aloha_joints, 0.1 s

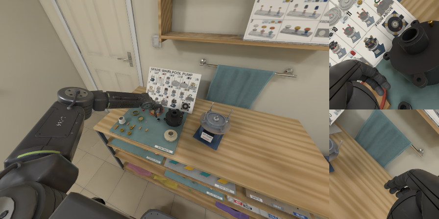R joints 26 109 -3 119 99 -68 29, 419 -384 383, 0 0 -100, 100 0 0, 81, tips 13 -10 103, 18 89 104, 3 90 105, -11 90 102, -24 88 86. L joints 89 43 -116 79 70 -31 39, 637 235 73, 0 0 -100, -97 24 0, 34, tips 13 -16 104, 20 -63 105, 5 -63 106, -8 -34 56, -18 -33 50. Torso joints 713. Base. Head 18 42. Camera 133 25 610, 71 23 -67, 31 -95 0
[1.553, 0.747, -2.017, 1.378, 1.215, -0.548, 0.685, 0.42, 0.013, -0.016, 0.104, 0.020, -0.063, 0.105, 0.005, -0.063, 0.106, -0.008, -0.034, 0.056, -0.018, -0.033, 0.050, 0.447, 1.894, -0.060, 2.079, 1.733, -1.188, 0.499, 1.00, 0.013, -0.010, 0.103, 0.018, 0.089, 0.104, 0.003, 0.090, 0.105, -0.011, 0.090, 0.102, -0.024, 0.088, 0.086, 0.713, 0.000, 0.000, 0.000, 0.313, 0.731]

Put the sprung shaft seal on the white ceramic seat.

[1.490, 0.711, -2.018, 1.318, 1.173, -0.512, 0.714, 0.42, 0.013, -0.016, 0.104, 0.020, -0.062, 0.105, 0.005, -0.062, 0.106, -0.008, -0.034, 0.056, -0.018, -0.033, 0.050, 0.445, 1.894, -0.059, 2.078, 1.733, -1.188, 0.499, 1.00, 0.013, -0.010, 0.103, 0.018, 0.089, 0.104, 0.003, 0.090, 0.105, -0.011, 0.090, 0.102, -0.024, 0.088, 0.086, 0.713, 0.000, 0.000, 0.000, 0.313, 0.731]
